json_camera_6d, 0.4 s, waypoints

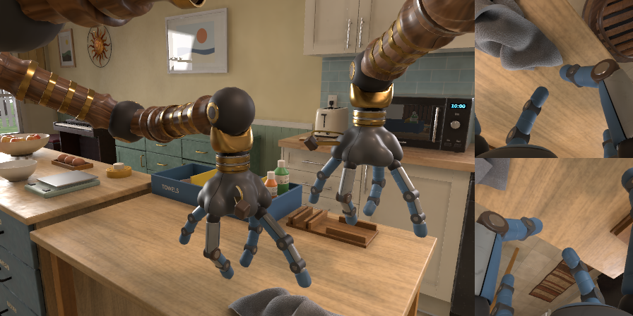R 255 111 708, 0 97 23, 74 -15 66, 47, tips 0 -35 179, 116 0 177, 0 32 178, -116 0 177. L -1 197 641, 3 98 19, -61 17 -77, 30, tips 0 25 179, 138 0 162, 0 -25 179, -139 0 161. Base. Camera 437, 0 -97 -23
{"right": {"position": [0.255, 0.111, 0.708], "rotation": [-0.677, -0.164, 0.718, 0.736, -0.155, 0.659], "gripper": 0.047, "thumb": [0.000, -0.035, 0.179], "index": [0.116, 0.000, 0.177], "middle": [0.000, 0.032, 0.178], "ring": [-0.116, 0.000, 0.177]}, "left": {"position": [-0.001, 0.197, 0.641], "rotation": [0.788, 0.095, -0.608, -0.614, 0.173, -0.770], "gripper": 0.030, "thumb": [0.000, 0.025, 0.179], "index": [0.138, 0.000, 0.162], "middle": [0.000, -0.025, 0.179], "ring": [-0.139, 0.000, 0.161]}, "base": [0.000, 0.000, 0.000]}

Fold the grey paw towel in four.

{"right": {"position": [0.255, 0.111, 0.708], "rotation": [-0.675, -0.165, 0.719, 0.737, -0.155, 0.657], "gripper": 0.047, "thumb": [0.000, -0.035, 0.179], "index": [0.116, 0.000, 0.177], "middle": [0.000, 0.032, 0.178], "ring": [-0.116, 0.000, 0.177]}, "left": {"position": [0.008, 0.227, 0.635], "rotation": [0.845, 0.071, -0.530, -0.534, 0.188, -0.825], "gripper": 0.030, "thumb": [0.000, 0.025, 0.179], "index": [0.138, 0.000, 0.162], "middle": [0.000, -0.025, 0.179], "ring": [-0.139, 0.000, 0.161]}, "base": [0.000, 0.000, 0.000]}
